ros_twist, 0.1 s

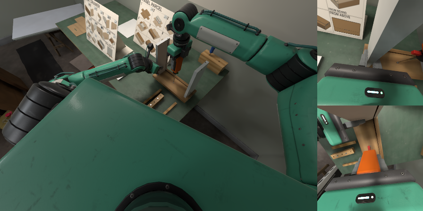R 537 155 200, 0 -1 -100, 93 -38 1, 42. L 569 269 103, 73 -24 -65, -30 -96 2, 15. Base. Head 28 65. Camera 110 32 618, 37 20 -91, 48 -88 0

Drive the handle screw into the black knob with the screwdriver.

right_twist: {linear: {x: 0.000, y: 0.000, z: 0.000}, angular: {x: 0.00, y: 0.00, z: 0.00}}
right_gripper: {position: 0.032}
left_twist: {linear: {x: 0.000, y: 0.000, z: 0.000}, angular: {x: 0.00, y: 0.00, z: 0.00}}
left_gripper: {position: 0.000}
cmd_vel: {linear: {x: 0.000, y: 0.000}, angular: {z: 0.00}}
head: {pan: 0.00, tilt: 0.00}
